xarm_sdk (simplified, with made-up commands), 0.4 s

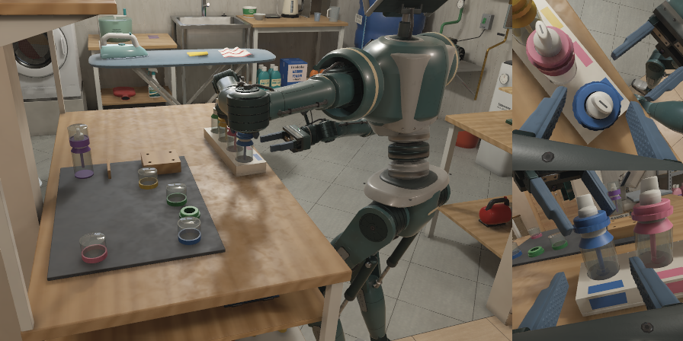R 321 198 81, 37 92 -8, 93 -38 -1, 70. L 352 275 131, 17 -51 -84, -95 -31 -1, 68. Base. Camera -602 1170 639, 64 -63 -44, -69 -72 3
right.set_servo_cartesian([321.0, 198.4, 81.5, -174.7, -85.2, 62.6])
right.set_gripper_position(543)
left.set_servo_cartesian([351.7, 275.1, 130.9, -179.4, -32.6, -72.3])
left.set_gripper_position(526)
base.move(0.0, 0.0, 0.0)

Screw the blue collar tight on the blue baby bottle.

right.set_servo_cartesian([320.9, 198.3, 81.4, -174.7, -85.2, 62.6])
left.set_servo_cartesian([354.6, 274.8, 131.9, -179.7, -20.3, -47.7])
